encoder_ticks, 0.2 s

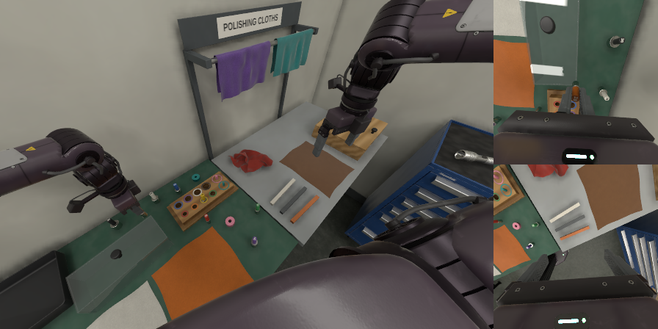R joints 6 132 -1 119 -71 38 123, 365 -402 348, 0 0 -100, 0 -100 0, 110. L joints 103 39 -116 94 -72 9 75, 510 210 153, 0 1 -100, 93 37 0, 14. Torso joints 794. Base. Camera 128 -30 682, 61 -25 -75, -38 -92 0
2116,3547,2031,3405,1236,2483,3447,110,3224,2494,726,3118,1231,2147,2905,14,794,0,0,2048

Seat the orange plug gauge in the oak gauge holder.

2117,3547,2031,3404,1235,2485,3446,110,3219,2415,730,3096,1244,2159,2965,0,793,0,0,2048
